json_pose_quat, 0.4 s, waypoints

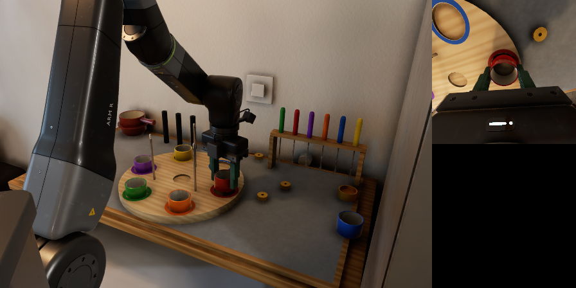R 383 -338 67, 0 0 -100, -82 -57 0, 52. Base. Camera -337 -146 511, 88 -21 -42, -23 -97 -1
{"arm": {"position": [0.383, -0.338, 0.067], "rotation": [0.001, 0.885, -0.465, -0.002], "gripper": 0.052}, "base": [0.000, 0.000, 0.000]}

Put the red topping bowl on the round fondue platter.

{"arm": {"position": [0.382, -0.338, 0.053], "gripper": 0.048}}
